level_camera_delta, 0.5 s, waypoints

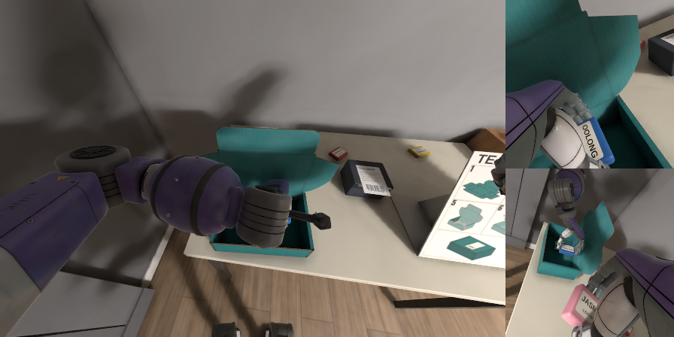R 389 197 120, 0 100 0, -87 0 50, 45, tips 15 15 124, 21 75 125, 4 75 125, -13 74 122. L 81 410 204, 23 97 -2, -7 0 -100, 61, tips 15 -9 125, 20 -85 125, 4 -85 125, -12 -85 121. Base. Head 0 50. Camera 519, 0 77 64, 100 0 0

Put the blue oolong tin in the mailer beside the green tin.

R500500500500500500485t500519497i499491499m500494499r500499500 L502577500500500500486t500482498i500509500m500505499r500502500
